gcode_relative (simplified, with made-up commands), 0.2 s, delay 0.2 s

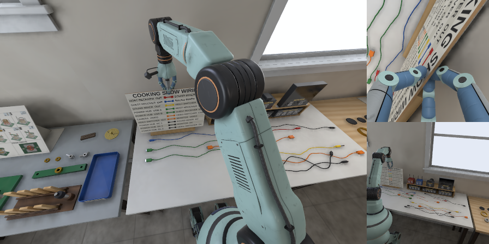R 570 202 315, 0 0 -100, 100 0 0, 0, tips 0 -10 146, 5 5 146, -5 5 145. Base. Head -8 51. Camera 49 200 696, 63 -9 -78, -14 -99 0

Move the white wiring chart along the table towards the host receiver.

G91 G1 X-0.5 Y0.2 Z-5.7 A0.0 B0.0 C0.0 S19.3
